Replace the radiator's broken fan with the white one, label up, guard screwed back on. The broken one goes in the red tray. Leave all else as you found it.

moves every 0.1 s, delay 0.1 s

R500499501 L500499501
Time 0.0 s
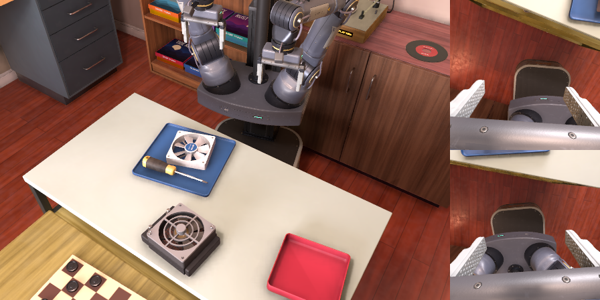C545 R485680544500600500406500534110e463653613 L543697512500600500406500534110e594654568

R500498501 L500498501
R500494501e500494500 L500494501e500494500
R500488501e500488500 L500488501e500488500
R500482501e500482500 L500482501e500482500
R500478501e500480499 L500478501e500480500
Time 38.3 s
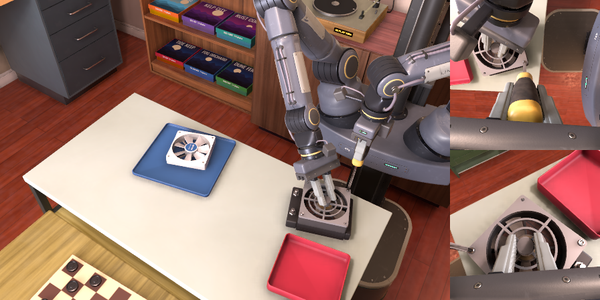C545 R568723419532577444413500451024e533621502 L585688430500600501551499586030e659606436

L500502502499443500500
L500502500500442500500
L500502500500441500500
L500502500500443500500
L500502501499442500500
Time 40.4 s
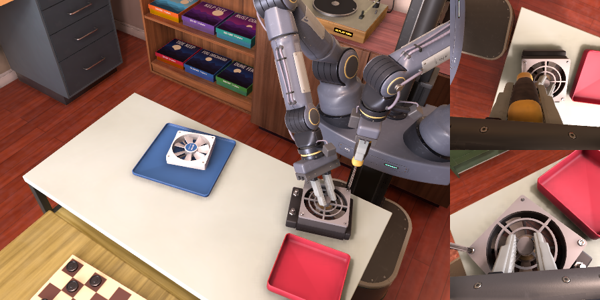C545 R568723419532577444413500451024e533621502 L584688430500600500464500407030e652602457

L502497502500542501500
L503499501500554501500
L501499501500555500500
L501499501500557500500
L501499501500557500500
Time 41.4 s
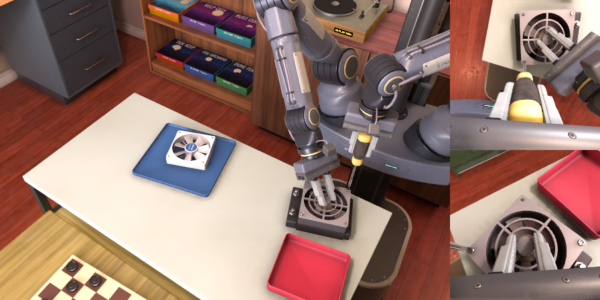C545 R568723419532577444413500451024e533621502 L584687430500600501412500547030e656604446

L500499500500556500500
L501500500500556500500
L503500500500556501500
L502499500500556501500
L501499501500556500500
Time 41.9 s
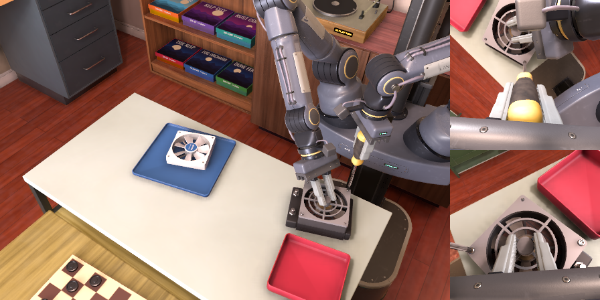C545 R568723419532577444413500451024e533621502 L584687430500600500492500600030e658605440

L501499500500556500500
L500499500500557500500
L500499500500557500500
L500499501500557500500
L502499501500556501500
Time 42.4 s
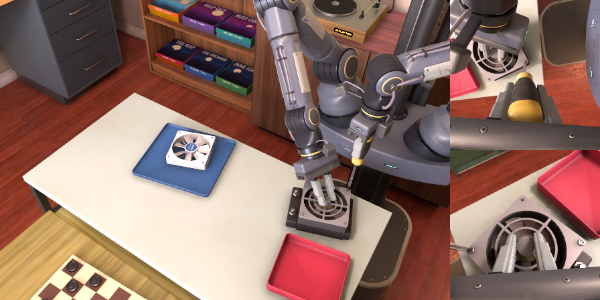C545 R568723419531577444413500451024e533621502 L584687430501600500580499560030e659607434

R501501501 L501500499501557501500
L500500499501557500500
L500500500500553500500
L502502501500534501500
L502504501500510501500
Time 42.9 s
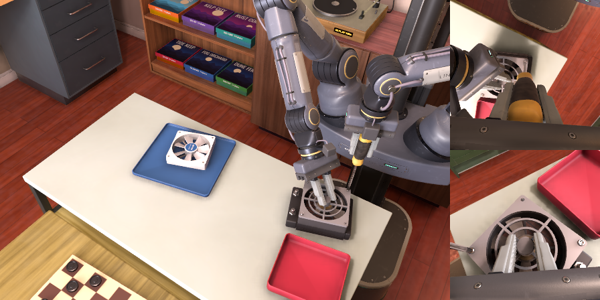C545 R568723419531577444413500451024e533621502 L584687429501600501594500466030e660610428

L500503501500480500500
L501502501500457500500
L501502501500446500500
L501502501500443500500
L501502501500442500500
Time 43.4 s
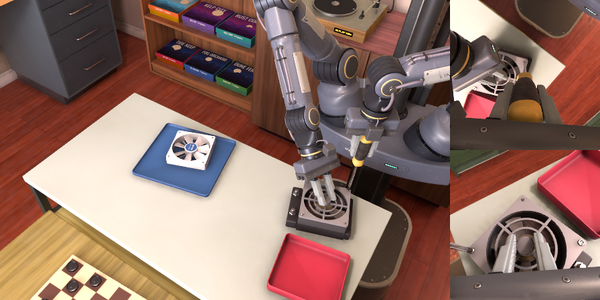C545 R568723419531577444413500451024e533621502 L584688429501600500599499512030e659608432

L500502501500441500500
L500502502499442500500
L500502502499443500500
L501502500500442501500
L501502500500443501500
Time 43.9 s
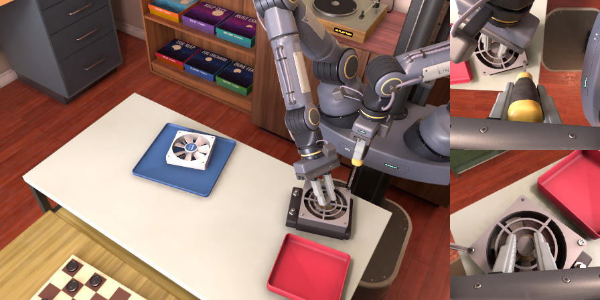C545 R568723419531577444413500451024e533621502 L584688430501600500542499591030e658606437

L500502501499443500500
L500502501499442500500
L500502501499441500500
L500502501499442500500
L500502501499442500500e495497515
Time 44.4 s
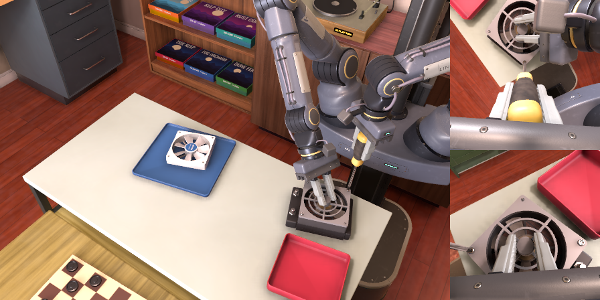C545 R568723419531577444413500451024e533621502 L584688430501600500447500585030e657604443

L500502499500442500500
L500502499500442500500
L501502499500442500500
L501502500499441500500
L501502501499441500500
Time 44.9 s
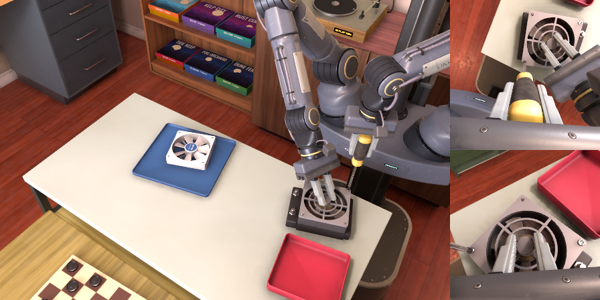C545 R568723419531577444413500451024e533621502 L584688430501600501401500511030e655603448

L501502501499442500500
L501502501499443500500
L501502500500443500500
L501502500500446500500
L501502500500465500500
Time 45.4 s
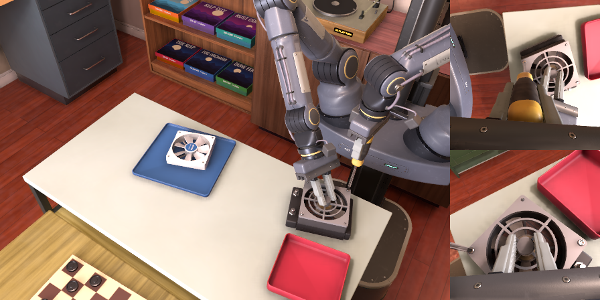C545 R568723419531577444413500451024e533621502 L584688430500600500438500422030e653602454

L501502501500485500500
hold
hold
L501499501
L501496501500503500500
L501496501500521500500
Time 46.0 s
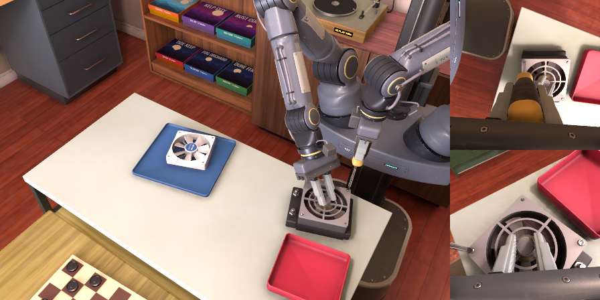C545 R568723419531577444413500451024e533621502 L584688430500600500464500407030e653602456

L501497502500542500500
L500499500501553500500
L500499500501556500500
L502499501500556501500
L503499501500557501500
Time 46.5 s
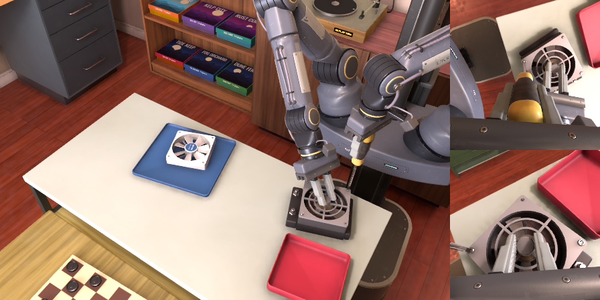C545 R568723419531577444413500451024e533621502 L583687430501600501413501450030e654603452

L503499501500557501500
L501500501500556500500
L501500501500557500500
L501499501500557500500
L501499501500556500500
